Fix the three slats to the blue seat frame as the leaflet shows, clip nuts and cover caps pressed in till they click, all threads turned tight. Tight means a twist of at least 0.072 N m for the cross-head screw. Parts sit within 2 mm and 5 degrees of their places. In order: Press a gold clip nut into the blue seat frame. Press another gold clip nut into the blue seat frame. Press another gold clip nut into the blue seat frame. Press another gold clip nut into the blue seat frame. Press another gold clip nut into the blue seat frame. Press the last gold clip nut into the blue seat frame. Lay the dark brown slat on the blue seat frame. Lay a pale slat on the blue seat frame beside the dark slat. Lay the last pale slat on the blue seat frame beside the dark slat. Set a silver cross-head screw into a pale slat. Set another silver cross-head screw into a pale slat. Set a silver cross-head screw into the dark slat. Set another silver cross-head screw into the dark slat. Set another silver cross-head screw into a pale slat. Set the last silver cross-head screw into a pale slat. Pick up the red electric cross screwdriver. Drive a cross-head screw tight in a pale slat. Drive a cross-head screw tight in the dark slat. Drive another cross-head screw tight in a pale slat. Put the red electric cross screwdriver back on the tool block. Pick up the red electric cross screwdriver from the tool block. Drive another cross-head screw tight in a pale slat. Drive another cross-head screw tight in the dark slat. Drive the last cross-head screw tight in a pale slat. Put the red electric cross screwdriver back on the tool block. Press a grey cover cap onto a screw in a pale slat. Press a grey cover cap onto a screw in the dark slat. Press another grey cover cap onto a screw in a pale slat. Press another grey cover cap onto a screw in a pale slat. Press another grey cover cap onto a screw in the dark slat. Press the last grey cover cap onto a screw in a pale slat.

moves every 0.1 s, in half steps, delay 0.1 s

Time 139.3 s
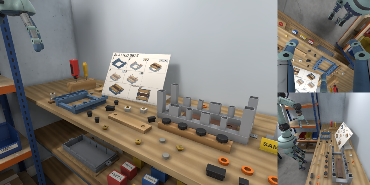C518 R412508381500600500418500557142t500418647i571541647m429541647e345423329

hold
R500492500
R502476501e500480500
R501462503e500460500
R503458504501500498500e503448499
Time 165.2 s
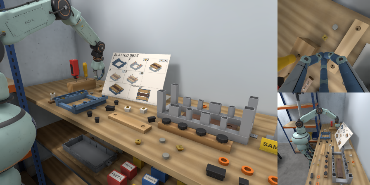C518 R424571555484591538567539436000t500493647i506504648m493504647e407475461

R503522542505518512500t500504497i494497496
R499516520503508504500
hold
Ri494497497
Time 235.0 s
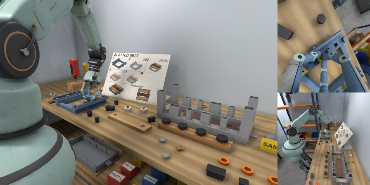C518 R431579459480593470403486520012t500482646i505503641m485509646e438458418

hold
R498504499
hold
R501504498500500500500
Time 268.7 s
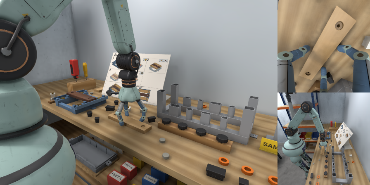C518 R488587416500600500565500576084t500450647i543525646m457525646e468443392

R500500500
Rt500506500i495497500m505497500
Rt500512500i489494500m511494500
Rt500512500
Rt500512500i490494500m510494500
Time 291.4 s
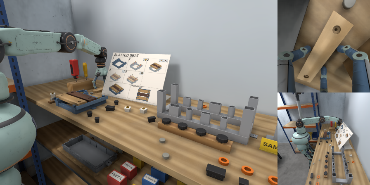C518 R431588548500600500416500555070t500457647i537522647m463522647e404505468

Rt500497500i490493500m499500500
Ri490493500
Rt500518496i485489494m518488494
Rt500537487i471481483m537478481
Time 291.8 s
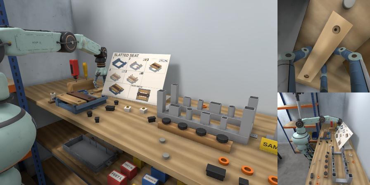C518 R431588548500600500416500555063t500455647i528518647m465520647e404505468

Rt500547478i463475471m546473469
Ri470473476m531474477
Rt500543479i479476480m519475482
Rt500543480i485475485m511475488
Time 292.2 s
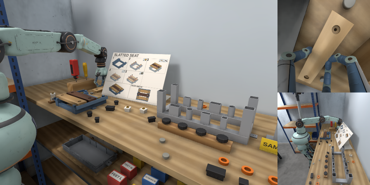C518 R431588548500600500416500555037t500458646i507518638m496518637e404505468

hold
hold
R496480496498500499500i486473484m511473486
R487460487496500498500
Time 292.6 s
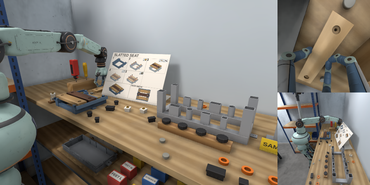C518 R431588548500600500416500555037t500459646i507518639m495518638e404505468

R466442469493500496500
R444436447489500495500i487473484m510472486
R434434431490504493500
R432438421492514494500i488472485m509472487
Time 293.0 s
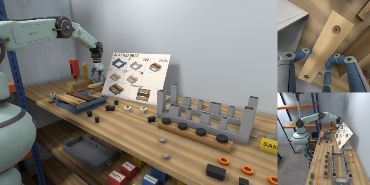C518 R422575540503600495417506555036t500459646i506518639m495518638e398476465

R436442414496534498500
R442446410502552501500
R453454411505564503500i489472485m508471487
R465466419507568504500
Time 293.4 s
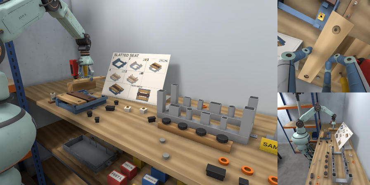C518 R409563522503600494435506576036t500459646i506518639m495518638e392451452

R482480433502568505500i490471485m507471487
R503494445495564506500
R523508458489562508500i491471486m506471488
R540520464483562507500
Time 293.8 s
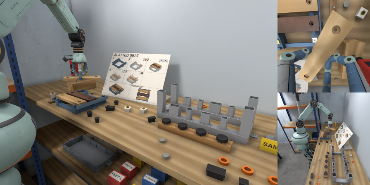C518 R406560509498600495473504596036t500458646i506517639m495517638e392443445

R556532465478568504500
R563538465473572504500t500544479i492471486m505471488
R559538458470572501500
R549534453471568499500i493471487m504470489
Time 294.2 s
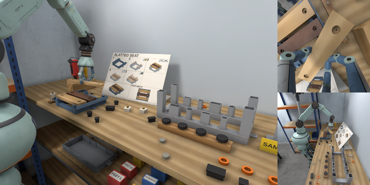C518 R416566501488598484523519595036t500458646i506517639m495517638e401449448

R531532457479552498500
R515528470486534497500
R505518485492516498500i494471487m503470489
hold
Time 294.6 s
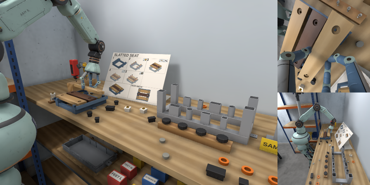C518 R424573491480594474558533575036t500458646i506517639m495517638e408455449

R500500500i495470488m502470490
hold
R501500498
R504506497501498498500
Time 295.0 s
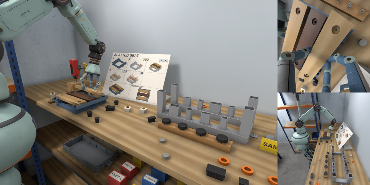C518 R424574491480594474559533573036t500457646i506516639m494517639e409456450

R507514495500498496500
R507516495499498497500
R505512498
R503506499
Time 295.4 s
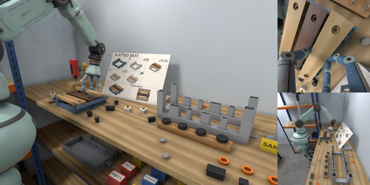C518 R425577490481595473559533574036t500457646i506516639m494517639e409457450

R504502497
R504506497499500497500i496469488m501470490
R502508501498500495500
R501506503
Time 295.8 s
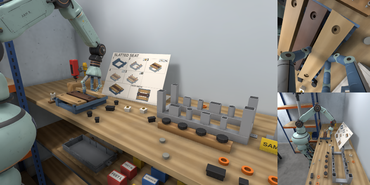C518 R426578490482595473559532574036t500457646i507516639m494516639e409458450

R503504504
R501504503
R499504502
hold
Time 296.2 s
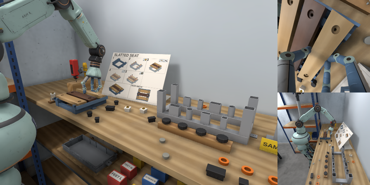C518 R426579490484595472560532574036t500457646i506516639m494516639e409459451

hold
R500500500
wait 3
Rt500530490i494484493m504484494
Rt500505499i500497499m500497499
Rt500498500i501501500m499501500
Ri501501500
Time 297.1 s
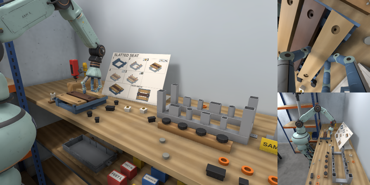C518 R426579490484595473559532574038t500455646i507516640m493516639e409459451

R500496500i501500500m499500500
R500494500t500499500i502500500m498501500
R500492500t500495500i514505503m485505504
R500490500i525506505m476506506
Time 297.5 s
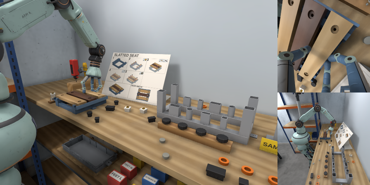C518 R426578490484595473559532574044t500452646i511518640m490518640e409458451

R500490500t500494500i526506505m474505506
R500490500t500500501i519503504m481503504
R500492500t500498500i514504502m485503502
R500492500t500502500
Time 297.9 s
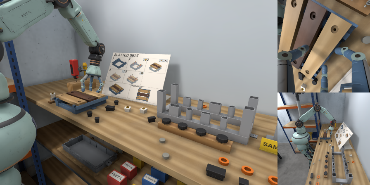C518 R426576490484595472559532574075t500448647i536523646m465523646e409457450

R500494500t500502500i506502501
Ri503500500m497501500
hold
hold
R500494500
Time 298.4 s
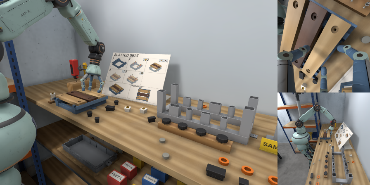C518 R426575490484595472559532574083t500450647i543525647m457525646e408456450

R500486500
R500482500
R498480499t500506500i495497500m505497500
R486482497501498498500t500512500i490494500m510494500
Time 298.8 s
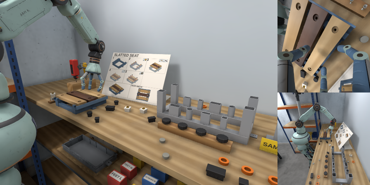C518 R426572490484595473559532574083t500450647i543525647m457525646e408455449

R468488497504496497500t500512500i490494500m510494500
R439494492508494497500t500512500i490494500m510494500
R418496485513494496500t500513500i490494500m510494500
R402496482516492495500t500513500i489494500m510494500
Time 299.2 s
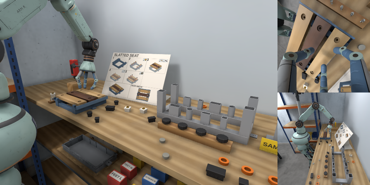C518 R416570489487596476558527577056t500465647i532518647m468518647e404450447

R396498479516490495500t500513500i489494500m510494500
R394500480516490495500t500512500i489494500m510494500
R394500480515492492500t500506500i490494500m510494500
R395502481515492492500t500505500i495497500m505497500
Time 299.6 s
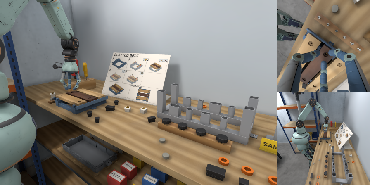C518 R394570485493599488553514584027t500481647i519511647m480511647e391439442

R400506481514490494500i496498500m505497500
R412514483513492496500t500508497i492496496m507496496
R432524488511494496500t500501500i498499500m502499500
R457532492505496498500t500499500
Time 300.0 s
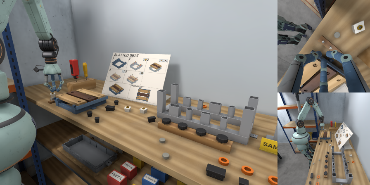C518 R374572482499600498548502588012t500487646i512507645m488507645e379435439

R475534496503498499500
R490522497
hold
R500500500i501500500
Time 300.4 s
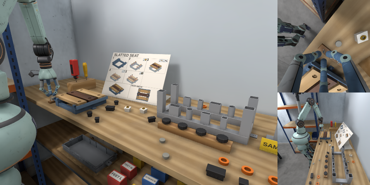C518 R369577481500600500547500588015t500484647i513508647m486508647e375437442

hold
hold
hold
R500516500
R500532500
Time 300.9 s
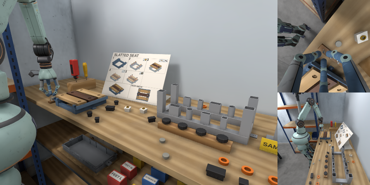C518 R369578481500600500547500588016t500484647i514508647m486508647e375437442

R500534500
R500526500t500505500i495497500m505497500
R500512500
R500504500t500505500m505497500
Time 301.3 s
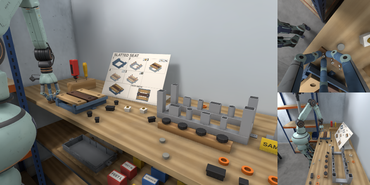C518 R369584481500600499547501588012t500486647i512507647m488507647e375441446

Rt500505500i495497500m505497500
Rt500501500i497499499m503499499
Rt500504498i493496496m507496496
Rt500507496i489494493m511494493
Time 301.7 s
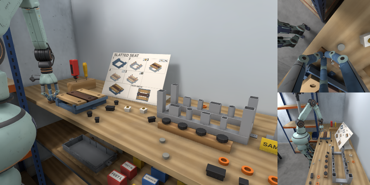C518 R369584481500600500547500588006t500489647i510505648m491505648e375442447

Rt500509495i488494493m511494493
Ri489494493
hold
hold
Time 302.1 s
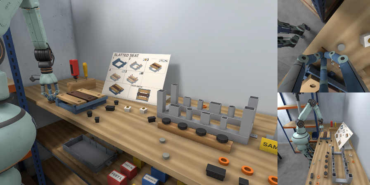C518 R369584481500600500547500588004t500490646i508505646m491505647e375442447

R500498500i490494494
R500494500
R500482500
R501468498
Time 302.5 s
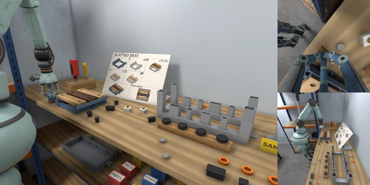C518 R369583481500600500547500588004t500490646i508505646m491505647e375441446

R507446495
R517426488
R535428480
R555442467
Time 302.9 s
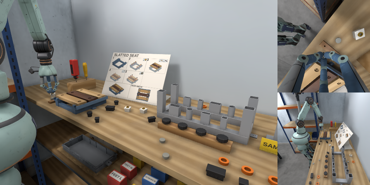C518 R373569479500600500547500588004t500490647i508505646m491505647e377431434

R577460454i491493494m510493493
R596478443
R606492437
R609498434
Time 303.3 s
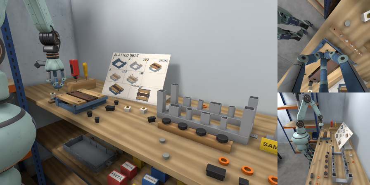C518 R392563467499600500547500588004t500489647i509504646m492504646e386425423

R609502434
R609504434
R597508441i490495494m509494495
R581514451
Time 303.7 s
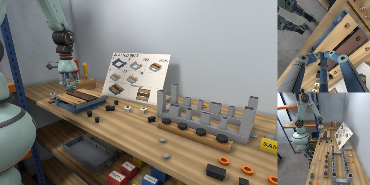C518 R414564453499600500547500588004t500489647i509504646m492504646e395424417

R555526467
R531532482
R514520494
R505508498
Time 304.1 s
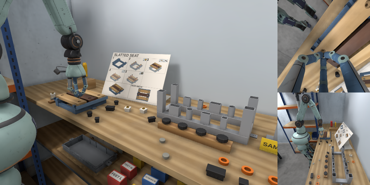C518 R423569448500600500547500588004t500489646i508504646m491504646e401427419

hold
hold
hold
R496502500
R492504498t500509495i491494495m511495494
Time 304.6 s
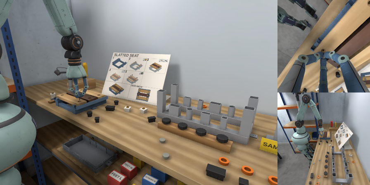C518 R423569448500600500547500588004t500490646i508504646m491504646e401427419

R492506498502500501500
R494506499
R498508499
R502508501
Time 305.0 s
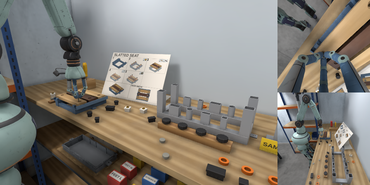C518 R421570448500600500547500588004t500490646i509504647m491505646e402427420

R506508501
R506508501
R504508500498500504500
R504508502496500507500i489494493
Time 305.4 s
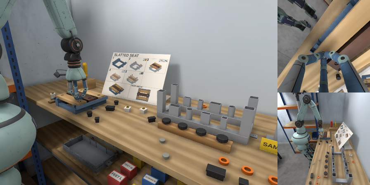C518 R422572448499600500547500588004t500490646i509504647m491505646e403429421

R504510502497500510500
R502510501497500510500t500506497i492495495m508496496
Rt500502499i497498499m503499499
Rt500499500i501500500m499500500
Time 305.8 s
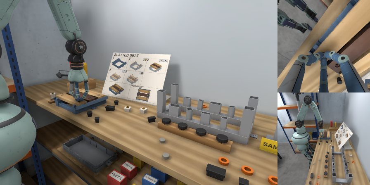C518 R422574448493600498547505588004t500490646i509505646m491505646e406431423

Rt500497500i503502500m497501500
Rt500497500m497501500
Ri502501500
hold
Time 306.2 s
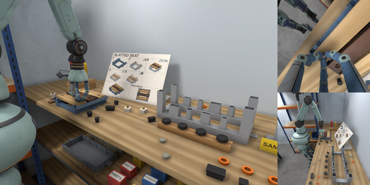C518 R422574448493600498547505588009t500487646i512506647m489506647e406431423

Rm499501500
Ri501501500m498501500
hold
R500498500
R500496500i501500500
R500494500t500499500i501501500m499501500
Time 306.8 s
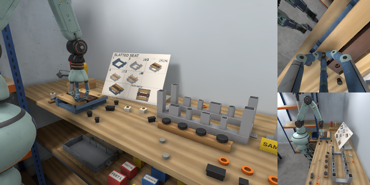C518 R422573448493600498547505588013t500486646i513507647m487507647e406431422

Rt500498500
hold
hold
hold
R493482505
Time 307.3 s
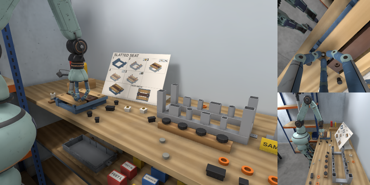C518 R422573448493600498547505588016t500484646i514508647m486508647e406430422

R484466514
R462468530
R443480547501498498500
R422490566502498496500
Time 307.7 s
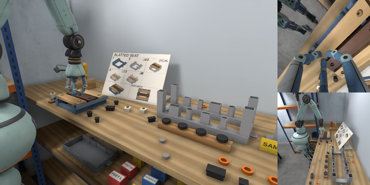C518 R417567453493600498547505588016t500484646i514508647m486508647e401427420

R408494575502498496500
R401498580502498496500
R401502580502498496500
R401506580502498496500
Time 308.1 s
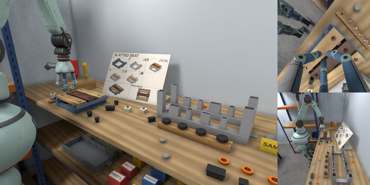C518 R395566471498600499545502589016t500484646i514508647m486508647e388429429

R405512577
R420526565503498499500
R438542552503498499500
R458546535
